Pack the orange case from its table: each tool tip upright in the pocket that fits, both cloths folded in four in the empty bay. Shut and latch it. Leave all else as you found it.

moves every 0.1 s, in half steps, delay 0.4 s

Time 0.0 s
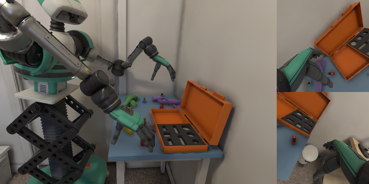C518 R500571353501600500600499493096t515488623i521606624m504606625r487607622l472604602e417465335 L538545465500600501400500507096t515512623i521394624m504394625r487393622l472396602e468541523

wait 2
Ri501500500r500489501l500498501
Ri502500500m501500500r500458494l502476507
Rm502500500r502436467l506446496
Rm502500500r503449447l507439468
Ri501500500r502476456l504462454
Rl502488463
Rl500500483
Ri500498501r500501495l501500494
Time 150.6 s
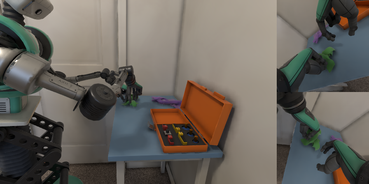C518 R495580470500600500543500590045t515517624i524577625m507577625r490541566l478539560e470543366 L479592497509600502403509478000t516457624i525448626m505450626r490459562l479461556e368560498

Lt501499499i500501499m500499500
L500500498500502502500t500507501i500493501m500492501r500500501l500501501
L502500498t500516501i500485501m501484501r500501503l500501503
L502498498500504502500t500519501i501484501m501483501r500501504
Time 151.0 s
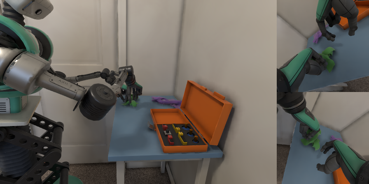C518 R495580470500600500543500590045t515517624i524577625m507577625r490541566l478539560e470543366 L479592497509600502403509478000t516456623i525449626m505450625r490459562l479460556e368560498

L502498498500504502500i500487500m501488500r500500502
L504498501500504502500t500506500i499494499r500500502l500500501
L504498499499506504500
L504498499499506504500i499500499
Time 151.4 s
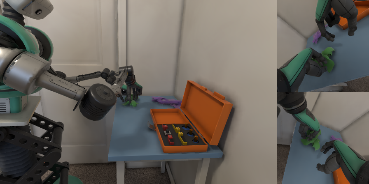C518 R495580470500600500543500590045t515517624i524577625m507577625r490541566l478539560e470543366 L480592497508600501403508479012t516466624i525439627m506439626r490460564l478461558e369560498

L504498499500506502500t499500500m500500499
L503500496500504502500
L502498498502504502500
hold
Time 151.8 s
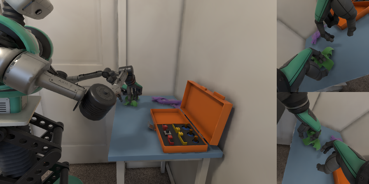C518 R495580470500600500543500590045t515517624i524577625m507577625r490541566l478539560e470543366 L480591497506600501402506483029t516475624i524431626m506431626r490460566l478461559e370559499

L500498500500502502500
hold
L500500500
hold
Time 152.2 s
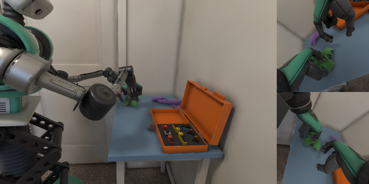C518 R495580470500600500543500590045t515517624i524577625m507577625r490541566l478539560e470543366 L481591496504600501401504486029t515475624i524431625m506431625r490460566l478461559e372558499

hold
L500500500
L500504500
L500508500
L500510498
L500510500
L498512500
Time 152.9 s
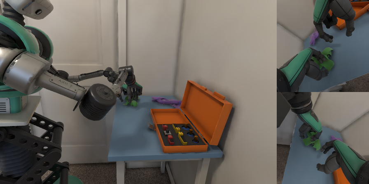C518 R495580470500600500543500590045t515517624i524577625m507577625r490541566l478539560e470543366 L481591496503600500401503487029t515475624i524431625m506431625r490460566l478461559e372558499

L498512500
L500510500
L500508500m500500501
L500506500
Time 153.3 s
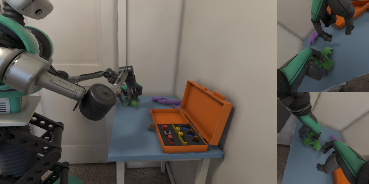C518 R495580470500600500543500590045t515517624i524577625m507577625r490541566l478539560e470543366 L481594496503600500401503487029t515475624i524431625m506431625r490460566l478461559e372559499

Lm500500501
hold
hold
Lt500495500i500505500m500504500
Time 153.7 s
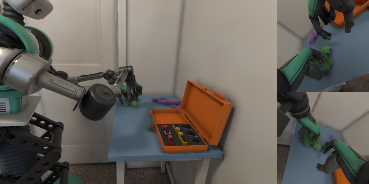C518 R495580470500600500543500590045t515517624i524577625m507577625r490541566l478539560e470543366 L481595496504600501401504487029t515475624i524431625m506431625r490460566l478461559e372559498

hold
Li500505500m500504500
Lt500496500i500504500m500504500
Lt500494498i499503499m500502499r500500499
Lt502481494i498510497m500508497r500500497l501500498
Lt503470487i498515494m499513494
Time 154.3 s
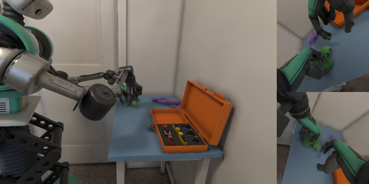C518 R495580470500600500543500590045t515517624i524577625m507577625r490541566l478539560e470543366 L481596496504600501401504487021t515471624i524435625m506435625r490460566l478461559e372559498

Lt503473488i498515495m499513495r500500497l501499497
Lt502485493i499509497r500500497
Lt502493498i499507498m500503500r500500497l501500498
Lt501498500i499505499m500501501r500500497l500500498
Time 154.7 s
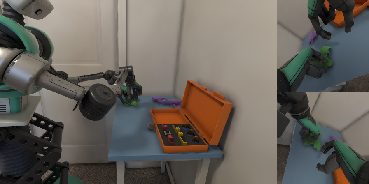C518 R495580470500600500543500590045t515517624i524577625m507577625r490541566l478539560e470543366 L481596496503600501401504487003t516460621i523442624m506441623r490460564l479461558e372559498

Lt500501501i499504499m500500501r500500497l500500498
Lt500504502i499503500m500499501l500500498
Lt500505502i500501500m501498501r500499497l500499498
Lt500506503m501498502r499499498
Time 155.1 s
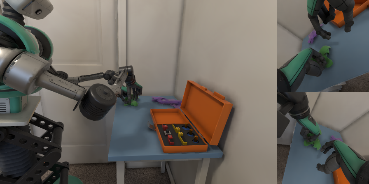C518 R495580470500600500543500590045t515517624i524577625m507577625r490541566l478539560e470543366 L481596496503600500401503487000t516451619i523445624m506447622r491460561l479460555e372559498

Lt500506503i500500501m500498502r499498500
Lt500505502i500499500m500498501l500500501
Li500499501r500499502l500500502
Lt500502501m500499501r500500503l500501503
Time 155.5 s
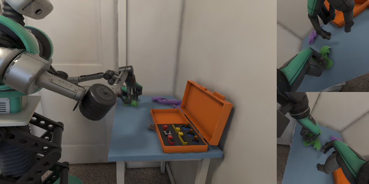C518 R495580470500600500543500590045t515517624i524577625m507577625r490541566l478539560e470543366 L481596496503600500401503487000t516455621i523446624m506445623r491460558l479460553e372559498

Lr500501503
Lt500502501m500498501r500500502
L500500500t500506501i501494501m500494501r500500502l501500502
L500494500t500511501i501489501m500490501r500500502l500500502
L498490500t500512501i501488501m500489501r500500502l500500503
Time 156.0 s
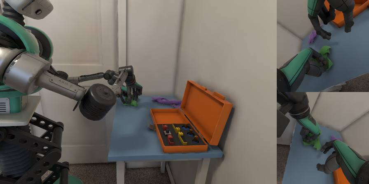C518 R495580470500600500543500590045t515517624i524577625m507577625r490541566l478539560e470543366 L481596496503600500401503487001t515461623i523446625m506444624r490459560l478460555e372559498

L498486500i500490500m500492500r500500502
L494484499t500504500i500496500r500500502
L492484498m500499500
L488488498r500501501l501501501
L488492499r500501501
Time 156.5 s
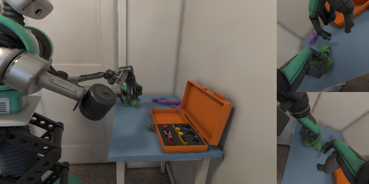C518 R495580470500600500543500590045t515517624i524577625m507577625r490541566l478539560e470543366 L481595496503600500401503487018t515470625i524437626m506436625r490459563l478460557e372559499

L492496500
L496496499
L498498500
hold
